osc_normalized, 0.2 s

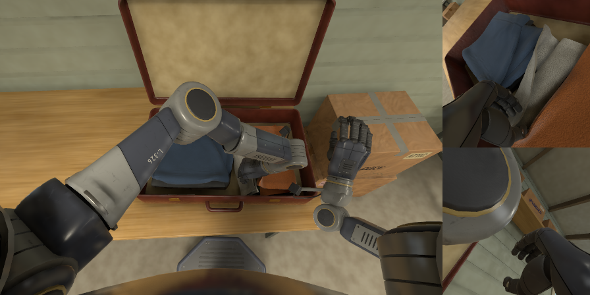R 429 -315 1100, 96 -24 -18, 17 -4 98, 39, tips 15 20 125, 21 74 126, 4 74 126, -13 75 121, -28 77 109. L 389 -112 865, -3 -17 -98, -26 -95 17, 22, tips 15 -28 125, 21 -65 125, 4 -65 125, -13 -65 121, -28 -66 109. Base. Head 1 60. Camera 99 -1 1560, 50 1 -87, 2 -100 0

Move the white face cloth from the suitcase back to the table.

[0.000, 0.000, 0.000, 0.000, 0.000, 0.000, 0.18, 0.000, 0.000, 0.000, 0.000, 0.000, 0.000, 0.000, 0.000, 0.000, 0.000, 0.000, 0.000, 0.000, 0.000, 0.000, 0.000, -0.032, 0.014, -0.083, -0.001, 0.001, 0.43, 0.000, 0.015, -0.001, 0.000, -0.012, 0.001, 0.000, -0.011, 0.001, 0.000, -0.018, 0.002, 0.000, -0.012, 0.002, 0.000, 0.000, 0.000, 0.000, 0.000]
